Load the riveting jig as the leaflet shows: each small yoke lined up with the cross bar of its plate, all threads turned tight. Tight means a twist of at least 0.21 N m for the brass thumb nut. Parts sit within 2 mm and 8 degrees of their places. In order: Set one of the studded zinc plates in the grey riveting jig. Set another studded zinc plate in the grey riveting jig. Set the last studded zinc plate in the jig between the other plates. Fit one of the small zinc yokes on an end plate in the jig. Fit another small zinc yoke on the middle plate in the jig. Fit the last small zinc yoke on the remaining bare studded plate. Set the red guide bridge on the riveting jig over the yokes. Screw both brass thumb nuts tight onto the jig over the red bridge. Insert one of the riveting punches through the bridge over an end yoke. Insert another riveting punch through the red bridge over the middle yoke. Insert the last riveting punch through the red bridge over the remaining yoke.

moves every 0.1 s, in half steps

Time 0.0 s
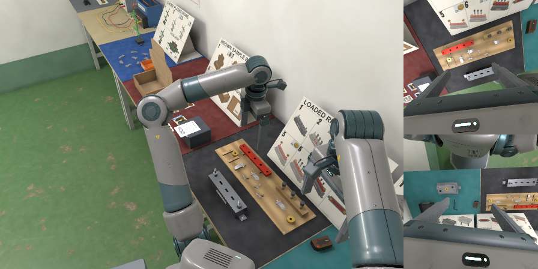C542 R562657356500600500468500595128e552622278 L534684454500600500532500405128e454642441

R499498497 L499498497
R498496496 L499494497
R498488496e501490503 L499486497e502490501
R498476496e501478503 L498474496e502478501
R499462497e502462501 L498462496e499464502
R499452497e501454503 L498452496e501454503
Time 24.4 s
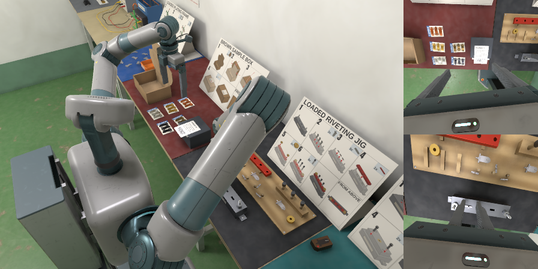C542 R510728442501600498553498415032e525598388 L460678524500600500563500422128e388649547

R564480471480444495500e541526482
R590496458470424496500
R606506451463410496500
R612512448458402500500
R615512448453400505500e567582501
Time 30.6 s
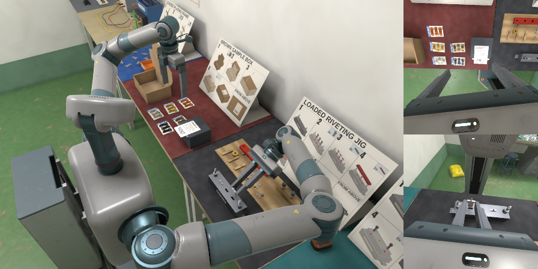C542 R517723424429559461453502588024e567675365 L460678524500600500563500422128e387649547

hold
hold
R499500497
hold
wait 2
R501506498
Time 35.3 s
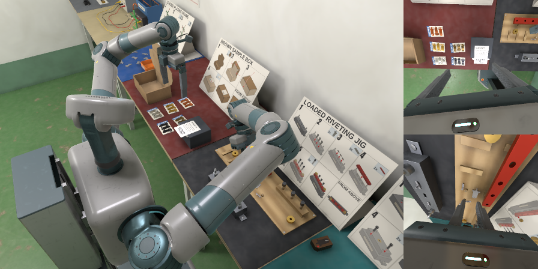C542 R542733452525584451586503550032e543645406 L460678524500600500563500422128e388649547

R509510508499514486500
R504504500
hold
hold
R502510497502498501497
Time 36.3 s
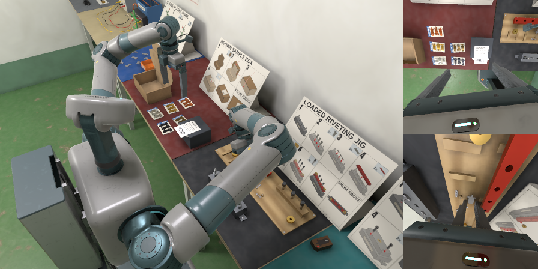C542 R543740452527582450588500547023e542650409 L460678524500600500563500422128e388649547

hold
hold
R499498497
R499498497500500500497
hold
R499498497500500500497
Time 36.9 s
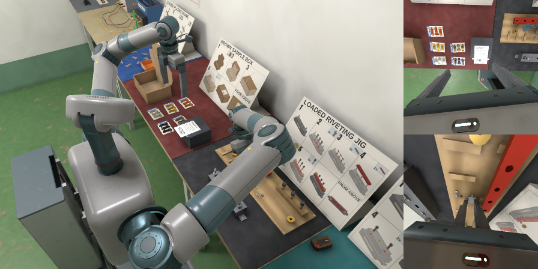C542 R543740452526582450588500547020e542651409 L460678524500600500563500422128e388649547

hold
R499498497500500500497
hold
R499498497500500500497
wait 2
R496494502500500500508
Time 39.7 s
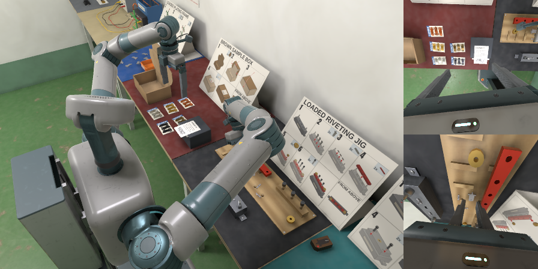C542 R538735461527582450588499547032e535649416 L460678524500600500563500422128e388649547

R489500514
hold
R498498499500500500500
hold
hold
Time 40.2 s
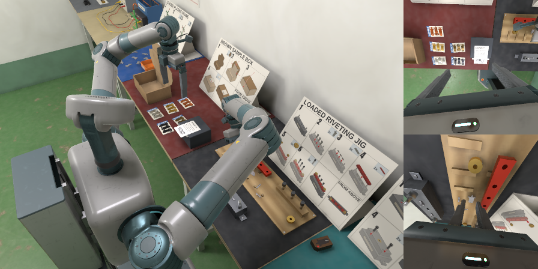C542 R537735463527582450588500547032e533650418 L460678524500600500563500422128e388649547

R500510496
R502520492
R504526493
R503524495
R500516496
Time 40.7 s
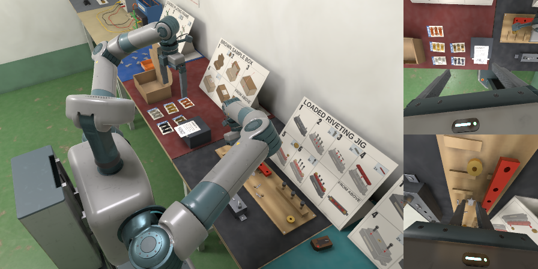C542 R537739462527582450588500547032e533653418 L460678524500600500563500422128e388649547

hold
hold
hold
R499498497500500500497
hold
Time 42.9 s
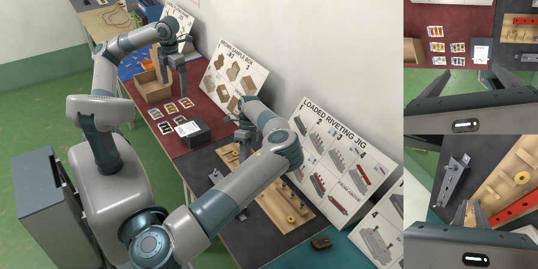C542 R529731452493587452552544573024e547651403 L460678524500600500563500422128e388648547

R454472449518450587500
R456472448523450586500e553556427
R456472448528450586500e543548435
R454472449535454586500e541556436
R454476449538456585500
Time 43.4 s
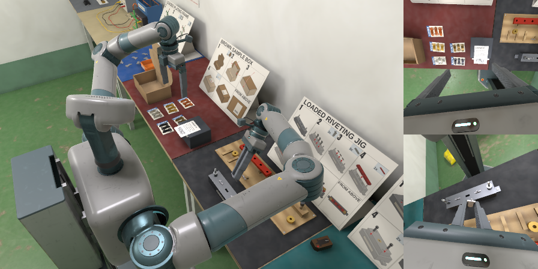C542 R518724440451576458481538591024e559661386 L460678524500600500563500422128e388649547

R457484451539462579500
R464492455538466569500
R473498467530476551500
R480502479520486533500
R488502488510494518500
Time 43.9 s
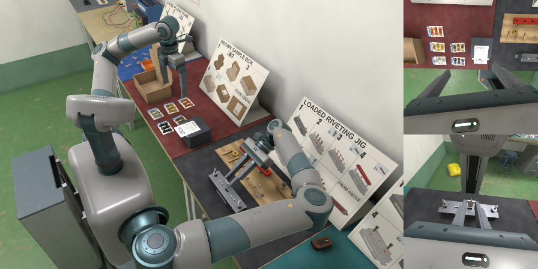C542 R512723433430560461454503588024e564678374 L460678524500600500563500422128e387649547

hold
hold
hold
R502506497
R504514498500498500500
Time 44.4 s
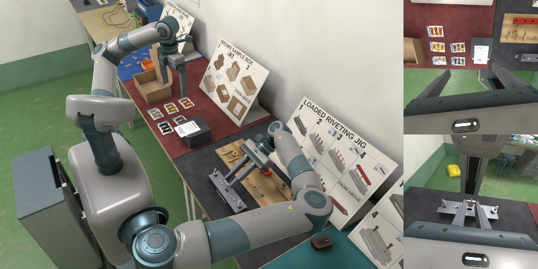C542 R511724433429559462453500588024e564680373 L460678524500600500563500422128e387649547

R504522498
R501528498e497508505
R501528498503500495500e499504502
R501526498505500487500
R501516498514500473500
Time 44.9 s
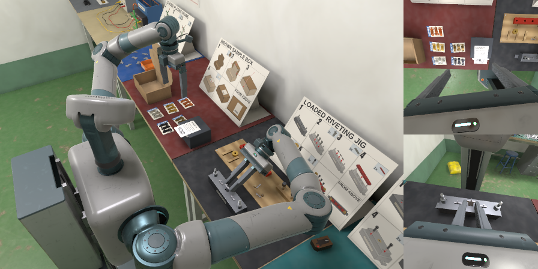C542 R512730433432562462452500588024e564682374 L460678524500600500563500422128e388649547

R503510499522500459500
R504504500528500449500
R504504500530500446500
R504504500531500444500e507432476
R506504501531500444500
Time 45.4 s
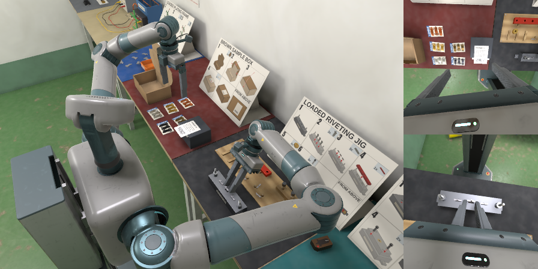C542 R512732433462590479452500588025e566670368 L460678524500600500563500422128e387649547

R506504501530500446500
R504504500529500447500
R503502499526500453500
R503502499522500459500e493454508
R501500498514500476500
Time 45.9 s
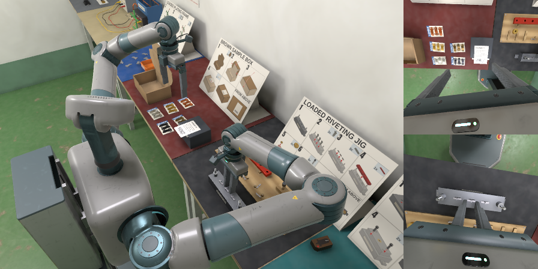C542 R513733434497600498452500588025e566657367 L460678524500600500563500422128e388649547

hold
hold
hold
hold
R499500497500500500507
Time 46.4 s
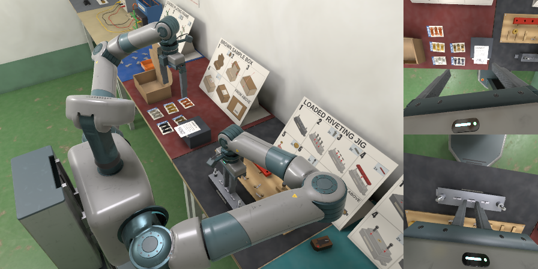C542 R513733434499600500452500588024e565655367 L460678524500600500563500422128e388649547

hold
hold
R499498497
R499496497
R499490497
R501484498
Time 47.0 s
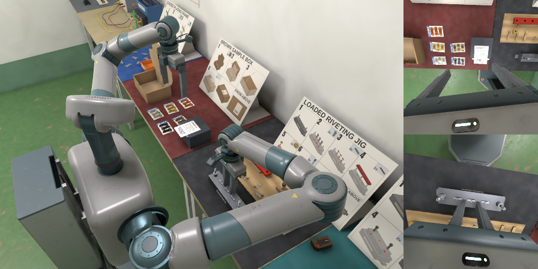C542 R514732434499600500452500588031e565655367 L460678524500600500563500422128e388649547

R504474505
R512472514500502500500
R530484539501504498500
R547504561501508498500
R560524578500510500500
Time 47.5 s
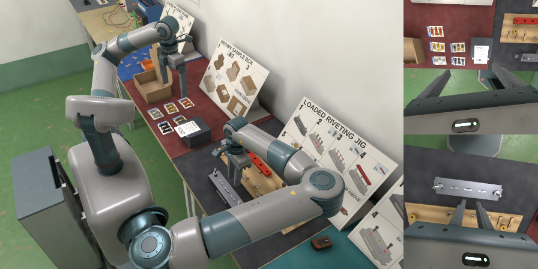C542 R520730442500600500455500589031e564654369 L460678524500600500563500422128e388649547

R564538580500510500500
R551538563501508498500
R534528541
R515516518
hold
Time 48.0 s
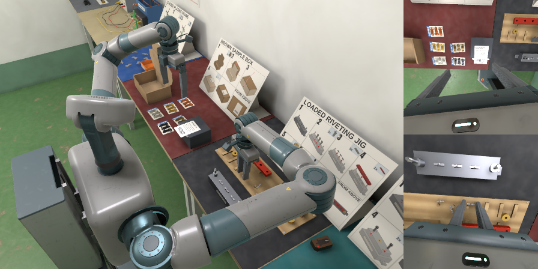C542 R528736453500600500459500591031e563660376 L460678524500600500563500422128e388649547

hold
hold
R501510498
R500520500e500510504
R500526500e501514503
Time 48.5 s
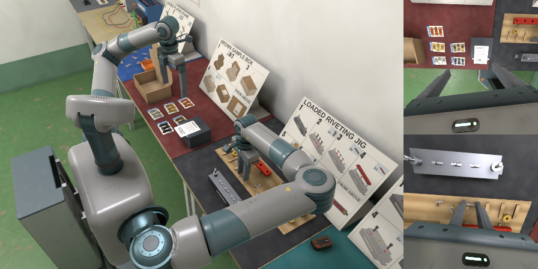C542 R528739454500600500459500591031e563661376 L460678524500600500563500422128e388649547

R500524500502500501500e500516504
R499518497e501512498
Re501504498
hold
hold
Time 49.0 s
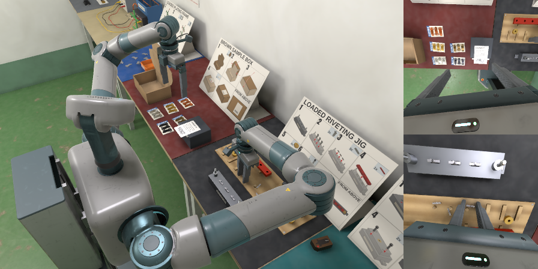C542 R528742454500600501459499591031e563662376 L460678524500600500563500422128e388649547

hold
R499498497500500500497
hold
R499498497500500500497
hold
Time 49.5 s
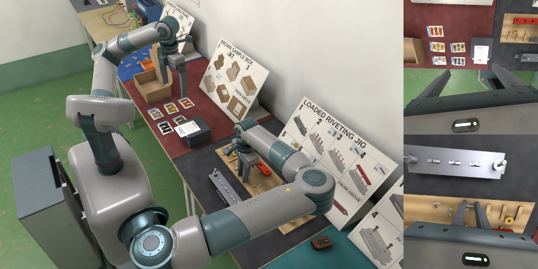C542 R528742453500600500459499591025e563662376 L460678524500600500563500422128e388649547

R499498497500500500497
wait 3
R497490498
R491482495
R476466486501498498500
R457454474501496498500
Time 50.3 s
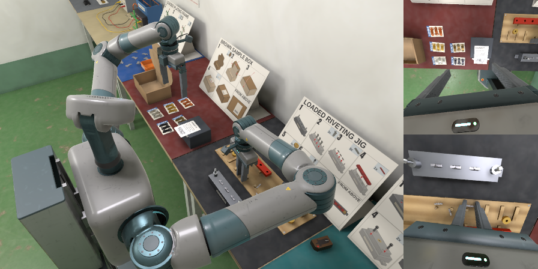C542 R527739453500600500458500591025e563660376 L460678524500600500563500422128e388649547

R430442461501494498500
R410440451501492498500
R405448448501492498500
R415462451500492500500
R437476465500494500500
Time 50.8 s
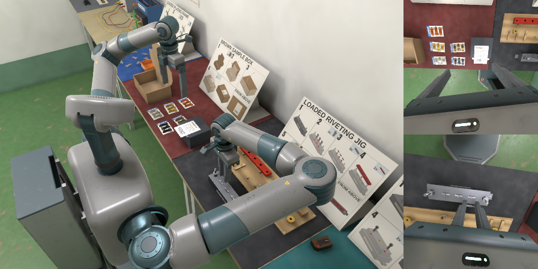C542 R509728443502600502453499588025e562652376 L460678524500600500563500422128e388649547

R461488476
R478496487
hold
hold
hold
hold
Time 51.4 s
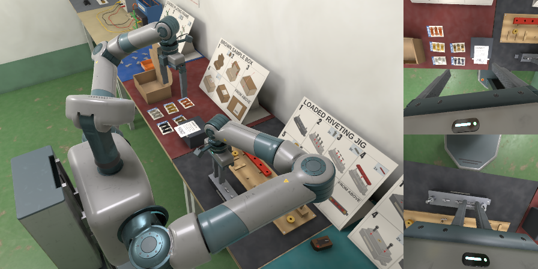C542 R504726440502600502452499588025e561650378 L460678524500600500563500422128e388649547

R501500498
R502504501
R502508501498500499500
R500510500
R498510499
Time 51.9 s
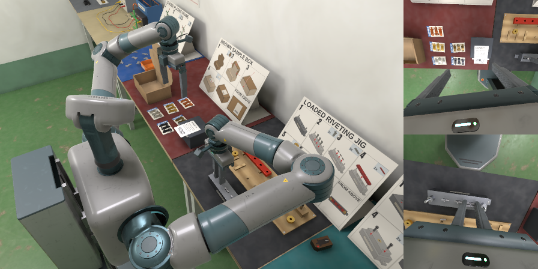C542 R504728441502600501452500588025e561651379 L460678524500600500563500422128e388649547

R499510497
R499508497
R499508497
R499506497
R499506497
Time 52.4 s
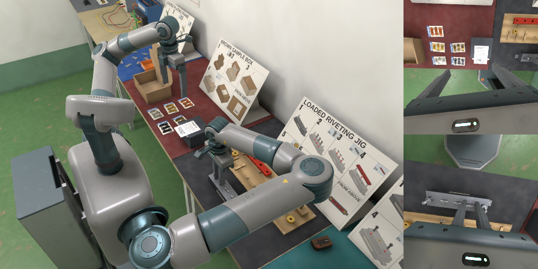C542 R504730441502600501452500588025e561653379 L460678524500600500563500422128e388649547

R499506497
R499508497
hold
hold
hold
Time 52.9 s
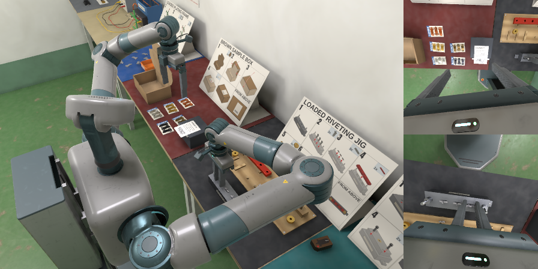C542 R504732441502600501452500588025e561654379 L460678524500600500563500422128e388649547

R499500497502500501507
hold
hold
hold
R498496499
R498490499
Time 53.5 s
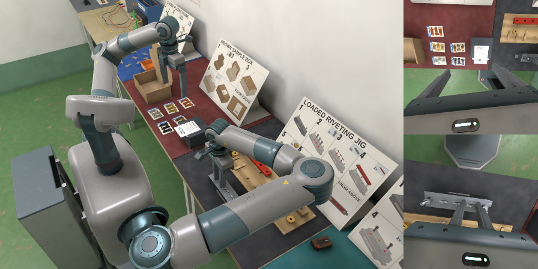C542 R504732441502600501452500588032e561654379 L460678524500600500563500422128e388649547

R501484498
R508476498501508498500
R521470496500520500500e503478483
R544478496500542500500e509482470
R568490496501564503500e512488456
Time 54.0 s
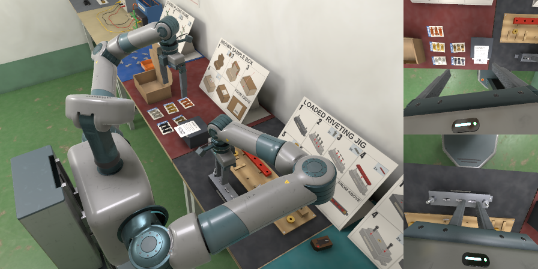C542 R507727441502600501459500591032e562650376 L460678524500600500563500422128e388648547

R589508495501584503500e517504447
R605516495501596503500
R612524495500602500500
R612528495500604500500
R603528496500596500500
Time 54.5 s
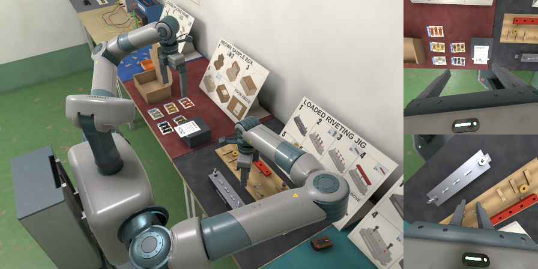C542 R528730441501600500526500597032e566653364 L460678524500600500563500422128e388649547

R588528497502582501500
R563524496500558500500
R537520497500536500500
R518510497501518498500
hold
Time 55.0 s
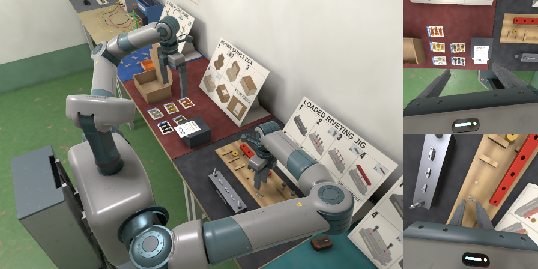C542 R544736441499600500570501571032e567657360 L460678524500600500563500422128e387649547

hold
hold
R498510499500498500500
R499522502e499508509
R498528503500498500500
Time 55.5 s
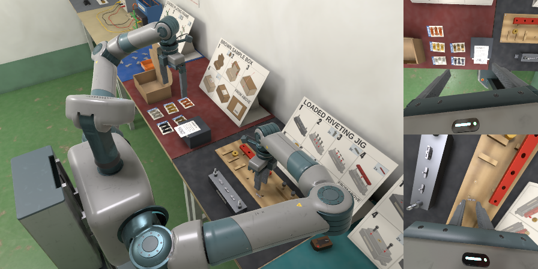C542 R544738441500600500571500571032e567658360 L460678524500600500563500422128e387649547

R499524502
R498516499
hold
hold
hold
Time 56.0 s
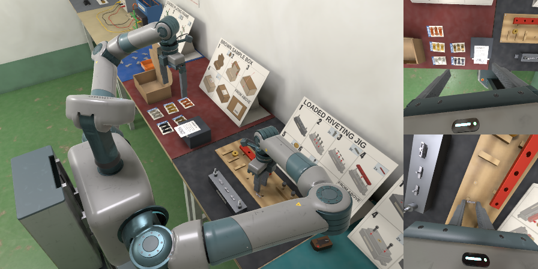C542 R544742441500600500570500571032e567659361 L460678524500600500563500422128e388649547

R499498497500500500497
hold
R499498497500500500497
hold
R498498499500500500497
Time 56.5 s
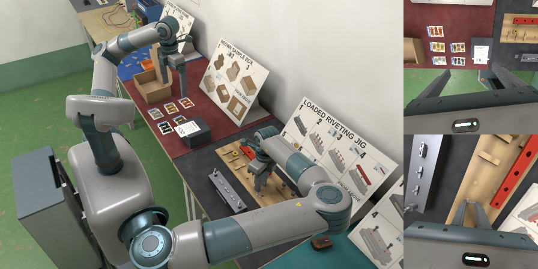C542 R544742441500600500570500571025e567659361 L460678524500600500563500422128e387649547

hold
R499498497502500501497
R499498497
hold
hold
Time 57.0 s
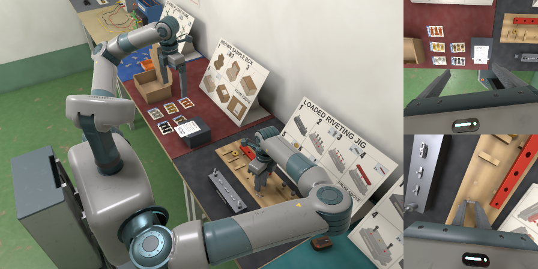C542 R544742441500600500570500571025e567659360 L460678524500600500563500422128e387649547

R495490497501496498500
R490478494501490498500
R473464491501470498500
R454454487498448499500
R431452482498424499500
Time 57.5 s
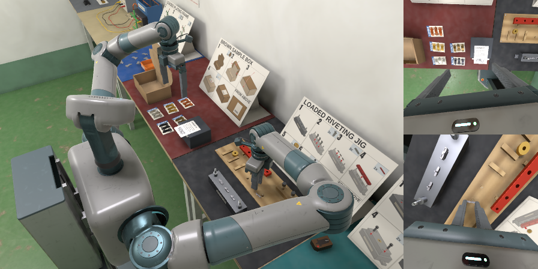C542 R539735440501600501553499585025e567656360 L460678524500600500563500422128e387649547

R416454477498406499500
R406460474498394499500e494476515
R406462474498392499500e491476523
R410468474498398499500e492484525
R418476477498410499500e491486527
